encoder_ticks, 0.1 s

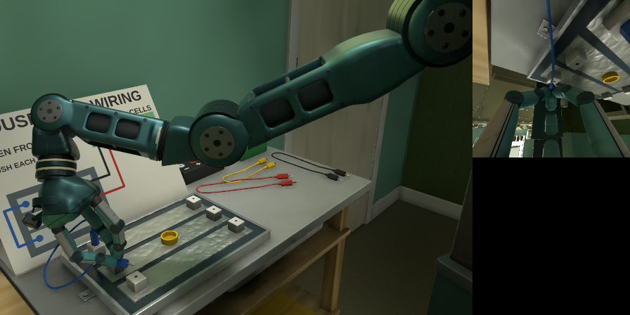R joints -56 55 47 36 -105 146, 282 429 92, -36 -43 -82, 38 -88 29, 0, tips 0 -10 151, 10 6 152, -1 1 146. Torso joints 676. Camera -305 535 510, 80 -46 -40, -50 -87 0
1409,2672,2583,2455,848,3715,0,0,-10,151,10,6,152,-1,1,146,676

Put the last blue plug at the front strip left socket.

1406,2668,2621,2457,824,3735,21,1,11,137,-19,-14,125,17,-10,131,677
